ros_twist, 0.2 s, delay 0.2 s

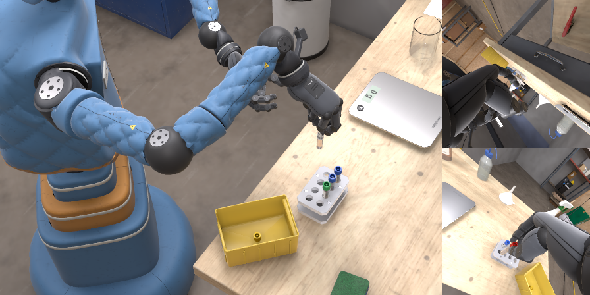R 610 -394 193, 0 0 -100, 70 -72 0, 7, tips 17 32 123, 24 56 125, 6 56 124, -14 43 56. L 554 -179 80, 88 -48 -3, 46 82 33, 20, tips 23 -21 124, 27 -80 121, 6 -35 66, -15 -74 122. Camera 314 -1375 1409, 5 62 -78, 98 -17 -7

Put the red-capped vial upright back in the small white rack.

right_twist: {linear: {x: -0.038, y: -0.173, z: -0.023}, angular: {x: 0.00, y: 0.00, z: 0.00}}
right_gripper: {position: 0.000}
right_thumb: {thumb_x: 0.000, thumb_y: 0.000, thumb_z: 0.000}
right_index: {index_x: 0.000, index_y: 0.000, index_z: 0.000}
right_middle: {middle_x: 0.000, middle_y: 0.000, middle_z: 0.000}
right_ring: {ring_x: 0.000, ring_y: 0.000, ring_z: 0.000}
left_twist: {linear: {x: 0.000, y: 0.000, z: 0.000}, angular: {x: 0.00, y: 0.00, z: 0.00}}
left_gripper: {position: 0.019}
left_thumb: {thumb_x: 0.000, thumb_y: 0.000, thumb_z: 0.000}
left_index: {index_x: 0.000, index_y: 0.000, index_z: 0.000}
left_middle: {middle_x: 0.000, middle_y: 0.000, middle_z: 0.000}
left_ring: {ring_x: 0.000, ring_y: 0.000, ring_z: 0.000}
